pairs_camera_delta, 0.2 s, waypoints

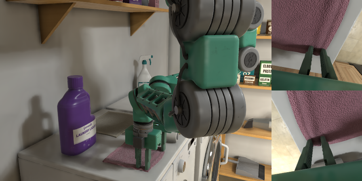R 89 230 1009, 1 97 24, -90 -10 43, 24. L 25 262 883, 0 97 24, 90 10 -42, 22. Base. Camera 471, -1 -97 -24

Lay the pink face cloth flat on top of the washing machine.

R: position x=+0 y=+0 z=+0 rotation rx=+0.0 ry=-0.2 rz=+0.0 grip=+6 | L: position x=+0 y=+0 z=+0 rotation rx=+0.0 ry=-0.1 rz=+0.0 grip=+8 | base forward=+0 left=+0 turn_left=+0.0
